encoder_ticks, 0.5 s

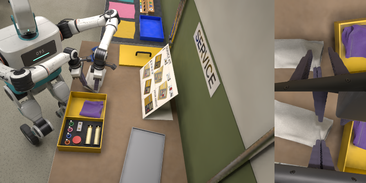R joints 108 -5 -95 101 -85 72 -116, 330 144 59, 15 19 -97, 68 -74 -4, 2. L joints 120 45 -114 111 -65 80 101, 399 180 73, -8 -7 -99, 67 -74 0, 46. Torso joints 239. Base. Camera 1080 -416 1131, -34 54 -77, 75 65 13
3274,1996,964,3202,1077,2867,730,2,3409,2558,751,3310,1306,2955,3202,46,239,0,0,2048

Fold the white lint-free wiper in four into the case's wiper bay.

3277,1999,969,3201,1082,2872,726,0,3370,2540,739,3305,1299,2936,3208,46,239,0,0,2048
